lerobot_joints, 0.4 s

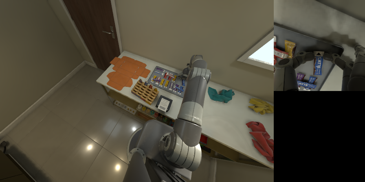R joints -1 77 -10 42 -11 72 52, 809 -39 811, 0 -2 -100, 21 -98 2, 23, tips 0 -26 157, 30 113 166, 0 20 160, -30 114 165. Torso joints 806. Base. Camera 1 184 1658, 45 21 -87, 41 -91 0
{"j1.pos": -1.0, "j2.pos": 77.0, "j3.pos": -9.9, "j4.pos": 42.1, "j5.pos": -10.6, "j6.pos": 72.2, "j7.pos": 52.0, "grip.pos": 15, "thumb_x.pos": 0.0, "thumb_y.pos": -26.1, "thumb_z.pos": 157.2, "index_x.pos": 30.3, "index_y.pos": 113.3, "index_z.pos": 165.7, "middle_x.pos": 0.0, "middle_y.pos": 20.5, "middle_z.pos": 159.5, "ring_x.pos": -30.3, "ring_y.pos": 114.3, "ring_z.pos": 165.3, "t1.pos": 805.9, "forward.pos": 0.0, "left.pos": 0.0, "turn_left.pos": 0.0}

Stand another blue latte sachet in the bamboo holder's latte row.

{"j1.pos": -4.2, "j2.pos": 67.0, "j3.pos": -10.9, "j4.pos": 53.1, "j5.pos": -12.0, "j6.pos": 69.9, "j7.pos": 50.4, "grip.pos": 14, "thumb_x.pos": 0.0, "thumb_y.pos": -25.1, "thumb_z.pos": 157.0, "index_x.pos": 30.3, "index_y.pos": 113.0, "index_z.pos": 165.7, "middle_x.pos": 0.0, "middle_y.pos": 18.9, "middle_z.pos": 159.0, "ring_x.pos": -30.3, "ring_y.pos": 113.1, "ring_z.pos": 166.2, "t1.pos": 806.2, "forward.pos": -0.1, "left.pos": 0.0, "turn_left.pos": 0.0}
